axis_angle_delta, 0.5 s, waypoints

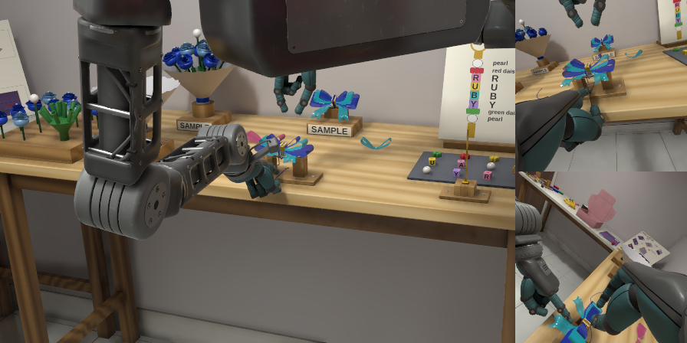R 476 -194 960, 9 11 -99, 64 75 14, 5, tips 15 33 124, 16 61 126, 6 44 74, -10 40 66. L 406 -108 787, -11 -34 -93, -87 49 -8, 0, tips 30 -82 89, 29 -146 93, 5 -41 64, -10 -38 59. Base. Camera -772 503 1348, 84 -41 -34, -46 -89 -6

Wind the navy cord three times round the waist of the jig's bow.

right position: 0.0 0.1 0.0; rotation: 0.97 -0.05 0.25 0.1; gripper: 0.5; thumb: 0.0 0.0 0.0; index: 0.0 0.1 0.0; middle: 0.0 0.0 0.0; ring: 0.0 0.0 0.0
left position: 1.7 -1.9 0.0; rotation: 0.15 -0.91 0.39 0.1; gripper: 0.1; thumb: 0.0 0.0 0.0; index: -0.1 0.1 0.0; middle: 0.0 0.1 0.0; ring: 0.0 0.0 0.1
base: 0.0 0.0 0.0
